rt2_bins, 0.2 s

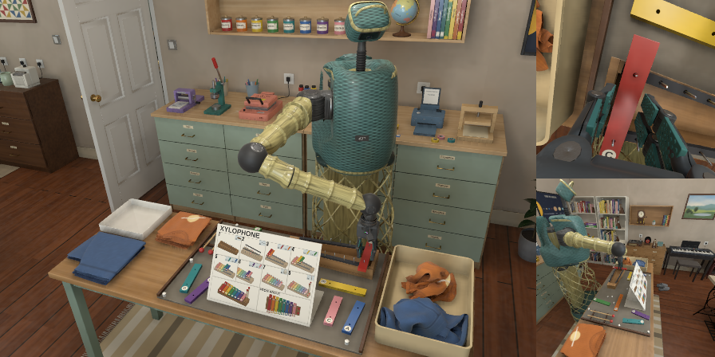R 551 -11 97, 0 1 -100, -32 -95 0, 41. Base. Camera 2045 -274 1266, -87 -7 -48, -6 100 -5

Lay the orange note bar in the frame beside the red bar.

0 128 123 144 128 128 124 120 128 128 128
